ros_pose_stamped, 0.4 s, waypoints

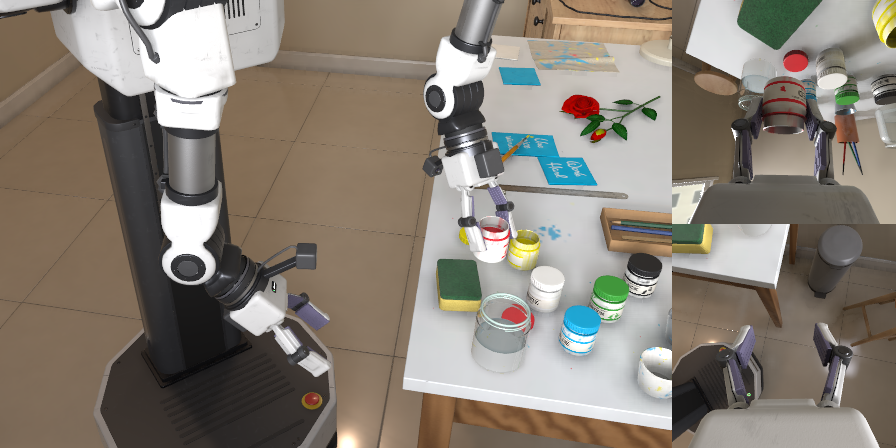R 519 -39 93, 35 57 -74, 85 -53 0, 72. L 515 269 138, 54 -2 -84, 2 100 -1, 49. Camera 1065 -378 748, -67 45 -58, 56 83 0
right_pose: {position: {x: 0.5191, y: -0.0394, z: 0.0932}, orientation: {x: -0.816, y: -0.452, z: -0.315, w: 0.177}}
right_gripper: {position: 0.0717}
left_pose: {position: {x: 0.5149, y: 0.2690, z: 0.1375}, orientation: {x: 0.009, y: 0.959, z: -0.008, w: 0.284}}
left_gripper: {position: 0.0489}

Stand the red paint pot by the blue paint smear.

right_pose: {position: {x: 0.5188, y: -0.0387, z: 0.0934}, orientation: {x: -0.816, y: -0.452, z: -0.315, w: 0.176}}
left_pose: {position: {x: 0.4718, y: 0.4122, z: 0.1255}, orientation: {x: -0.104, y: 0.954, z: 0.030, w: 0.281}}
left_gripper: {position: 0.0392}
